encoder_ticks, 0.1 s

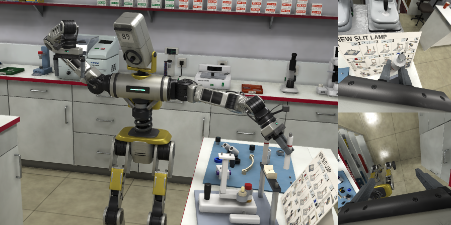R joints -5 132 43 104 -39 106 -140, 301 -269 483, 0 0 -100, 0 -100 0, 110. L joints 85 63 -66 55 -141 79 57, 531 682 305, 26 66 -71, 93 -37 0, 20. Torso joints 418. Base. Camera 2011 453 846, -95 -15 -28, -16 99 4
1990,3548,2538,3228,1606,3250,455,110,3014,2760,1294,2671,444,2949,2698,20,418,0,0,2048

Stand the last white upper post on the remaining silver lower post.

1990,3548,2538,3229,1607,3250,456,110,3027,2670,1285,2581,416,2934,2709,0,418,0,0,2048
